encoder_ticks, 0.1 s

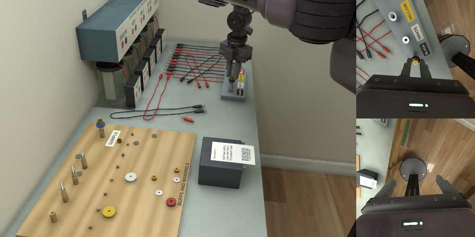R joints 157 22 -123 137 -43 40 -156, 300 -69 322, 0 0 -100, 0 -100 0, 110. L joints 88 19 -108 68 -72 5 81, 564 113 94, 1 0 -100, -87 -49 0, 22. Torso joints 830. Base. Camera -377 631 635, 78 -25 -58, -30 -95 1
3836,2304,651,3608,1563,2502,269,110,3050,2259,821,2826,1232,2101,2964,22,830,0,0,2048

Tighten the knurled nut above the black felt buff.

3836,2304,651,3607,1563,2502,269,110,3047,2262,827,2824,1231,2100,3272,22,830,0,0,2048
